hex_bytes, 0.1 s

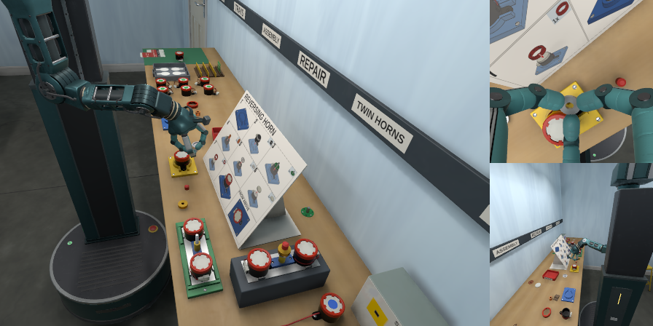R -120 591 816, 32 95 -1, -73 24 -64, 17, tips 0 -17 137, 13 8 136, -16 9 136. Base. Camera 685, 5 60 79, 100 -8 0

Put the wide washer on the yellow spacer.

800800800800800800E87800800800800800800800800800800800753
